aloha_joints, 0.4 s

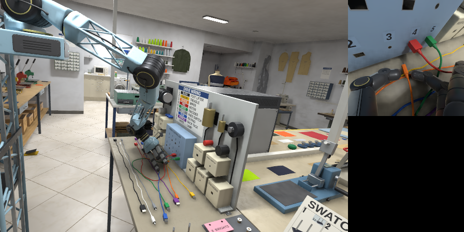R joints 23 109 39 91 23 -82 46, 701 16 11, 61 -47 -64, -50 -85 15, 23, tips 0 -24 157, 30 122 160, 0 22 160, -30 122 159. Torso joints 949. Base. Camera 230 -982 565, 43 87 -24, 90 -41 11
[0.399, 1.897, 0.682, 1.595, 0.397, -1.433, 0.796, 0.15, 0.000, -0.024, 0.157, 0.030, 0.122, 0.160, 0.000, 0.022, 0.160, -0.030, 0.122, 0.159, 0.949, 0.000, 0.000, 0.000]

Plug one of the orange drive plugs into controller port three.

[0.399, 1.897, 0.682, 1.595, 0.397, -1.434, 0.796, 0.15, 0.000, -0.025, 0.158, 0.030, 0.126, 0.155, 0.000, 0.022, 0.161, -0.030, 0.126, 0.156, 0.949, 0.000, 0.000, 0.000]
